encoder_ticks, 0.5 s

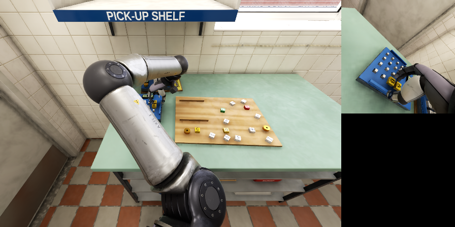R joints 126 11 -84 100 87 -89 -120, 327 -496 64, -4 0 -100, 98 17 -4, 35, tips 12 18 104, 20 65 106, 6 65 107, -8 34 55. Torso joints 586. Base. Head -67 45. Camera 83 -77 462, 28 -65 -70, -92 -39 0
3486,2179,1089,3187,3039,1034,687,35,12,18,104,20,65,106,6,65,107,-8,34,55,586,0,0,2048,1286,2555

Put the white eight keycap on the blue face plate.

3494,2185,1074,3178,3025,1026,691,31,12,17,104,20,62,105,5,62,105,-8,34,55,587,0,0,2048,1287,2555
